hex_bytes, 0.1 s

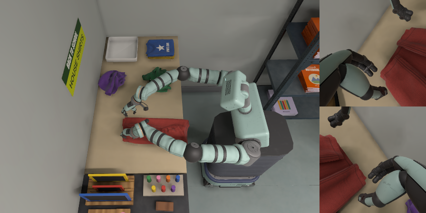R -203 1259 706, 0 100 0, -97 0 -24, 35, tips 13 15 104, 18 63 105, 3 63 105. L -197 1258 551, 1 100 0, 97 0 -24, 35, tips 13 -16 105, 18 -63 105, 4 -63 106. Base. Camera 2129, -1 86 52, 100 1 0

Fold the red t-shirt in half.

80183589380080080090A8008008008008008008008008008107C988B8157F8808917800800800800800800800800800800800800
